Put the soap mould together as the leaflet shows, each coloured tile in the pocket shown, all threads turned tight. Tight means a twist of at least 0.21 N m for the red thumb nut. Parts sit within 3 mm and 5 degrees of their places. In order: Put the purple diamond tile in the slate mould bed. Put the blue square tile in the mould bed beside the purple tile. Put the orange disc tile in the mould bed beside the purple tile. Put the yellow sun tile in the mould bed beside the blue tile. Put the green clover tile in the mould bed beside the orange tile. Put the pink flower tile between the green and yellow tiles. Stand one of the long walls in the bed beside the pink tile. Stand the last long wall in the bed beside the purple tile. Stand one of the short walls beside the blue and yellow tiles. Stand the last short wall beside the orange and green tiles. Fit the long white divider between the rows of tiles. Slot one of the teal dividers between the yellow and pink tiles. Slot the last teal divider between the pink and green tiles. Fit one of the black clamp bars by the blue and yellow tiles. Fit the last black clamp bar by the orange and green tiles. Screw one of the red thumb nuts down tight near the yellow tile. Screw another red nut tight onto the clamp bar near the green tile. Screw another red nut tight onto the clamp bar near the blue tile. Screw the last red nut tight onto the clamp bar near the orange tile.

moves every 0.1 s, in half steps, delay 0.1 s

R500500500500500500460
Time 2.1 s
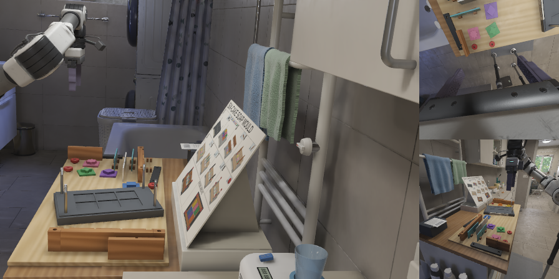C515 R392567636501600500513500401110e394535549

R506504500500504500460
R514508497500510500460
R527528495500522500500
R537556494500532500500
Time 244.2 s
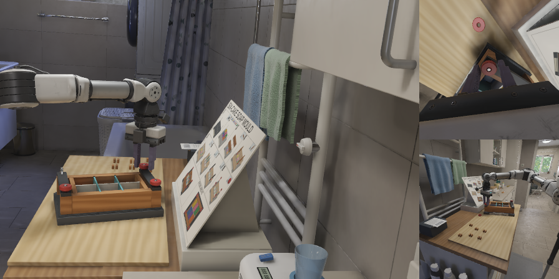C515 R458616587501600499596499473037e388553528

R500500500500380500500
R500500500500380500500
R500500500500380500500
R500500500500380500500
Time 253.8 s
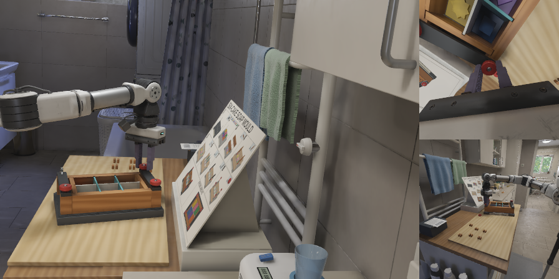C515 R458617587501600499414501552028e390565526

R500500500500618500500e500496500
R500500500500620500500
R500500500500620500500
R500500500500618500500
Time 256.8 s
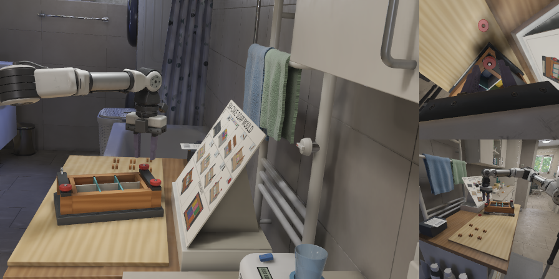C515 R458608588501600499598499481038e389551529

R504494513500422500500
R503498514500422500500
R503500514500420500500
R504498513500420500500
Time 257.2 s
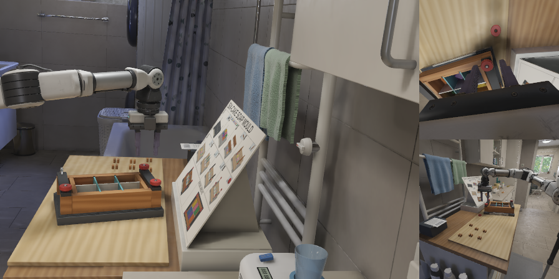C515 R459607591501600500593499536044e391553531

R504498513500422500500
R504500513500422500500
R504502513500422500500
R504502513499422499500
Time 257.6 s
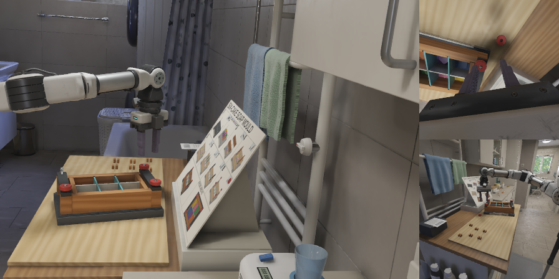C515 R460607594501600500559500581044e393556532

R504502513499422499500
R503502514500422500500e511520508
R503504514500422500500
R504506513500422500500
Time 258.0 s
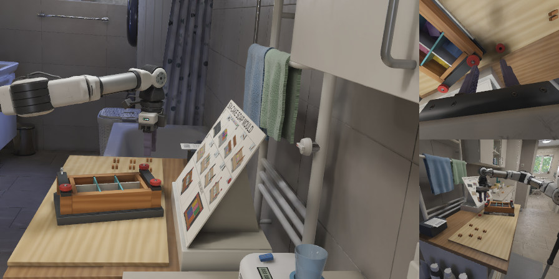C515 R461607597501600499507501600044e395559534

R504506513500420500500
R504508513500420500500
R503512514500422500500
R504516513500422500500
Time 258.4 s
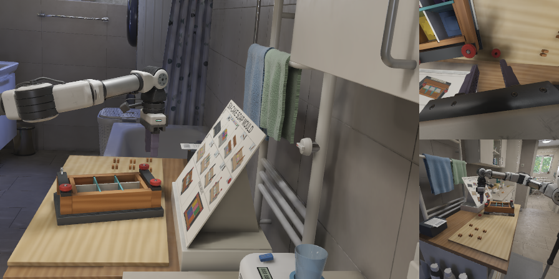C515 R462608599501600499452501588044e397562536

R504518513500422500500
R504522513500422500500
R503528514500422500500
R502540513500424500500
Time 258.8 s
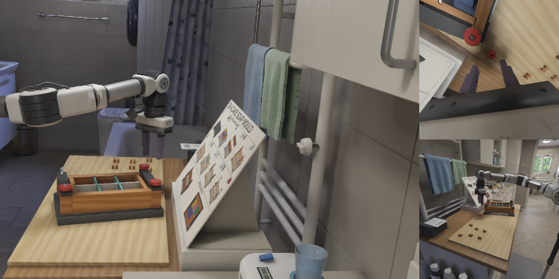C515 R462612602501600499412501548044e399565538

R503550511500428500500
R504560510500440500500
R503566508500454500500
R501560504501472499500
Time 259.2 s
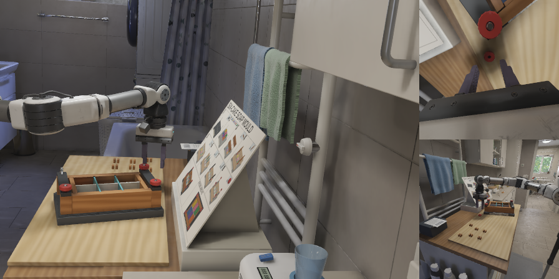C515 R463622604501600499400501500044e400571539

R500546503501486499500
R500524500
hold
R500500500
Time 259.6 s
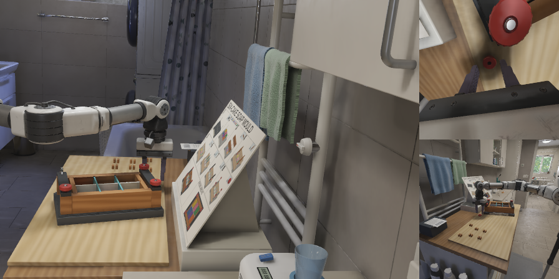C515 R463632605501600500401501486044e401576538

R500500500
R500502500
R500512500
R500522500
R500528500
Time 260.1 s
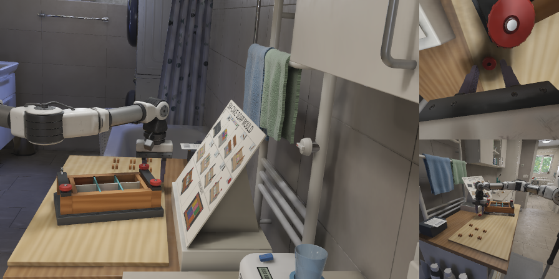C515 R463634605501600500401501486044e400576538

R500526500
R499518501
hold
hold
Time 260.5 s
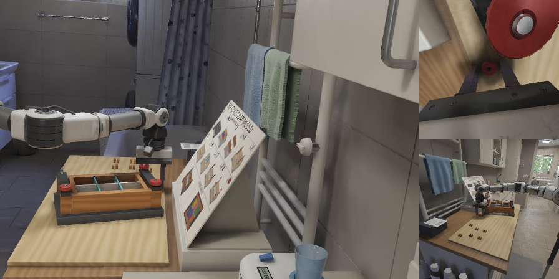C515 R463638605501600500401501486044e400579538

R500500500500500500460
R501500499500500500460
R501500499500500500460
hold
R500500500500500500470
hold
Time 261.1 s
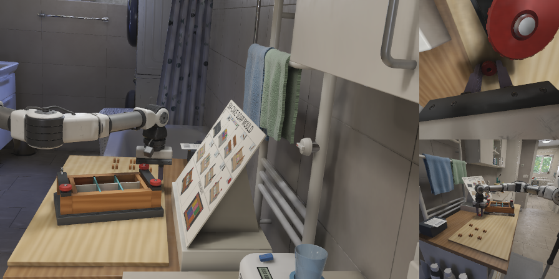C515 R463638605501600500401501486029e400579538

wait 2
R499482499
R497464500500498500500
R493450496500492500500
R486448492499486501500
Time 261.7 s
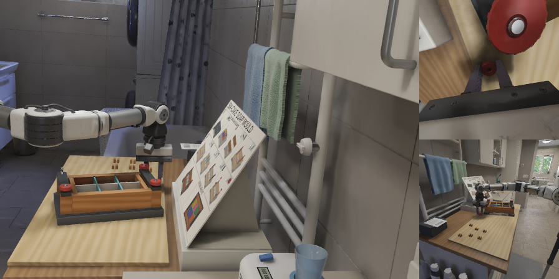C515 R463635605502600500401502485029e400577538

R477448483499480501500
R469450481500472500500
R462454474500464500500
R453458468499456501500
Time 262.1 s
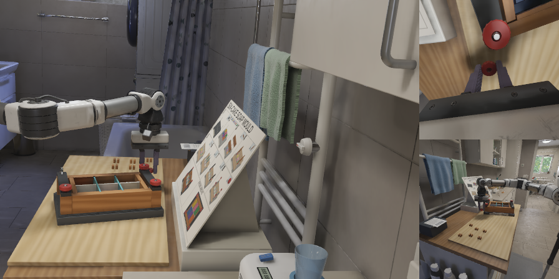C515 R459624602502600500404501472029e397571534

R444462462499448501500e461494454
R437464458501442501500
R429470453501436501500
R427474451499432501500
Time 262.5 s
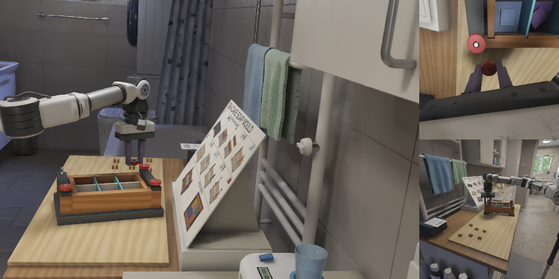C515 R447616595502600500421501439029e389569525

R436480460499440501500e446470458
R449486467499452501500e450464465
R457490472499462501500
R459492474501462501500
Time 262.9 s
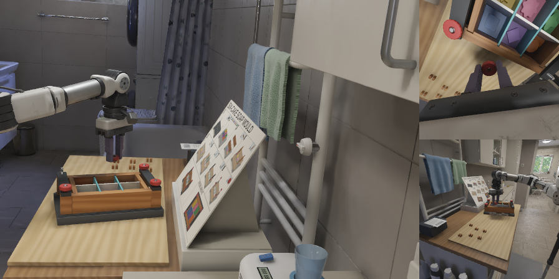C515 R434611586502600499453500412029e378565515

R447490465501450501500
R432488456499436501500e427482460
R420486447499426501500e412480456
R416490446499424501500e408498457
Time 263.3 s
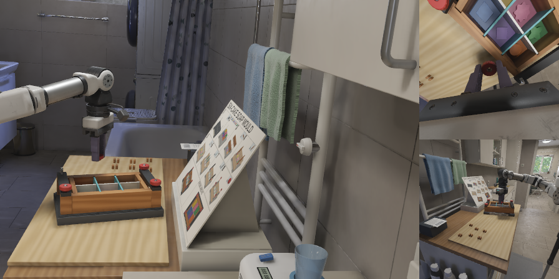C515 R423609579501600500487500401029e367565508

R422496449501428501500e402496463
R432504456499436501500e413498471
R452512469499454501500e440510481
R470518482500472500500
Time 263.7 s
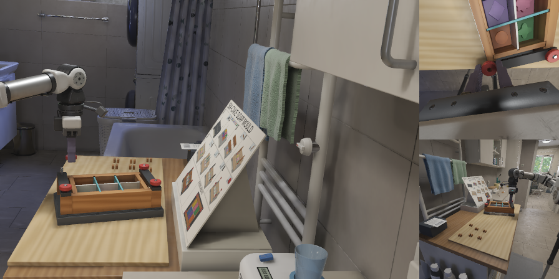C515 R407608568501600500537499407029e347563501

R489514492501488501500
hold
R500500500499500501500
hold
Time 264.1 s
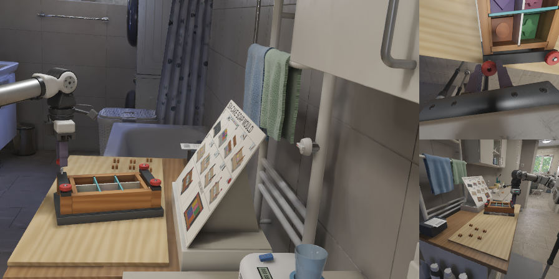C515 R403611566501600500549500413029e343566499

R500502500500500500500
R499506499
R499512499
R500514500
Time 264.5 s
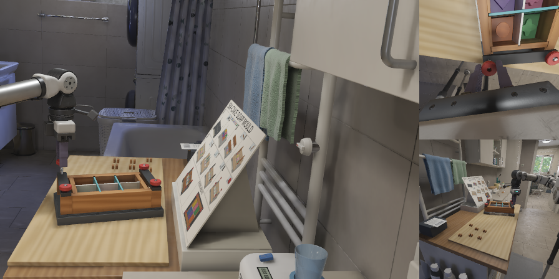C515 R403611566501600500549499413029e343566499

R500514500
R500514500
R500514500
R500512500
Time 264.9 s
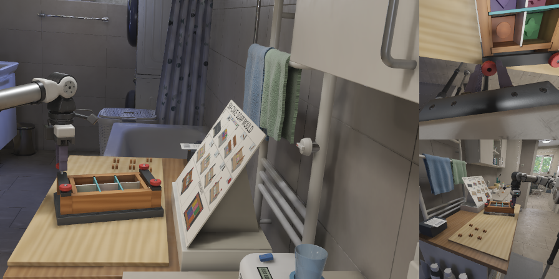C515 R403614566501600500549499413029e342568499

R500510500
hold
hold
R500504500500548500500
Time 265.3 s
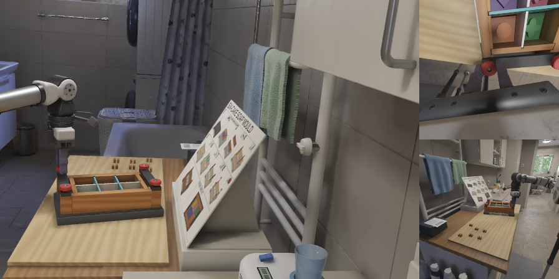C515 R403616566501600499549499413029e343569499

R500504500500596500500
R500504500500618500500
R500504500500620500500
R500504500500622500500
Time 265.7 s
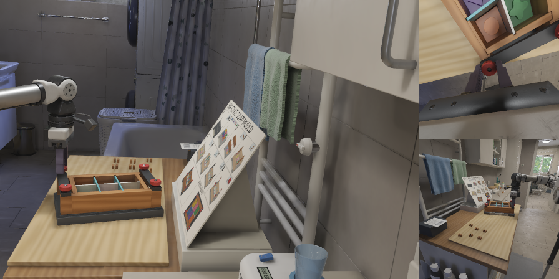C515 R403616566501600499498499400029e342565499

R499504501500622500500
R499504501500622500500
R499504501500622500500
R499504501500622500500
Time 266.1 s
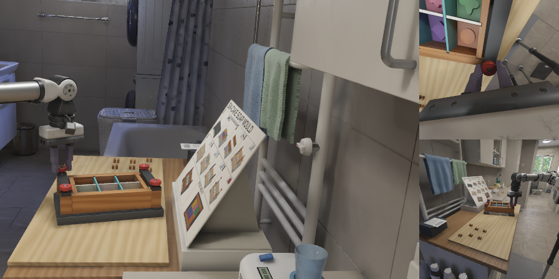C515 R403616566501600499423500437029e340557500

R499504501500622500500
R499504501500622500500e494470509
R499504501500620500500e497490503
R499504501500620500500e496492501
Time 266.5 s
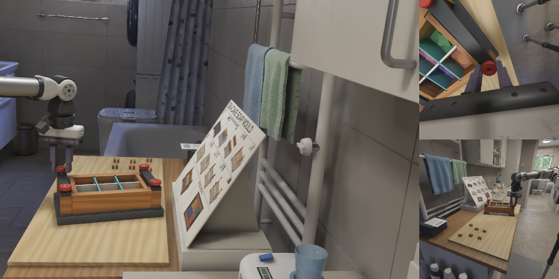C515 R403616566501600500402501518029e338549502

R500504500500622500500e501506499
R500504500500622500500
R500504500500622500500e501508499
R500504500499622501500e503502500
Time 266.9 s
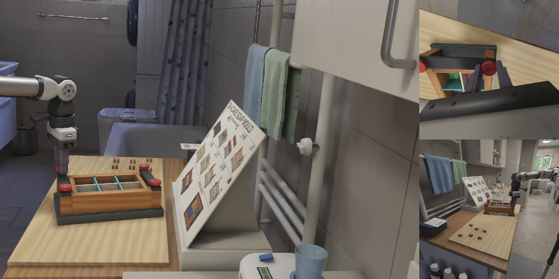C515 R403616566501600500449500586029e338548502

R500504500499620501500e504508499
R500504500499620501500e503500500
R500504500500622500500e499488504
R500504500499622501500e504498501
